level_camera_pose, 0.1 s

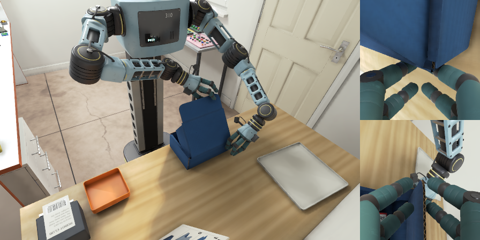R 164 484 721, 89 45 -10, 33 -77 -54, 16, tips 19 -16 131, 19 16 131, -19 16 131, -19 -16 131. L 264 676 583, -57 77 -30, 65 64 40, 3, tips 19 10 131, 19 -10 131, -19 -10 131, -19 10 131. Base. Camera 1513, 4 66 75, 100 -5 0
R541621430589545490533423446016t500500500i500500500m500500500r500500500 L566669396443577470565564540003t500500500i500500500m500500500r500500500 B500500500

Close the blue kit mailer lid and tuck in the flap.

R541621430589545490533423446008t500505500i500495500m500495500r500505500 L566669396443577470565564540004
